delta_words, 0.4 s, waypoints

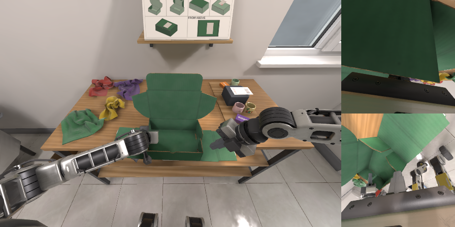R 162 409 217, -43 89 18, 66 44 -61, 0. L -106 489 324, 0 75 66, -100 0 -1, 2. Base. Head 4 47. Camera 528, 0 73 68, 100 0 0

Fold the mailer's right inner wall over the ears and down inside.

R right 105 down 45 near 1 tipaway 1 cw 4 tipleft 12 L left 2 down 8 near 1 tipnear 1 close 2 B500500500 E500499
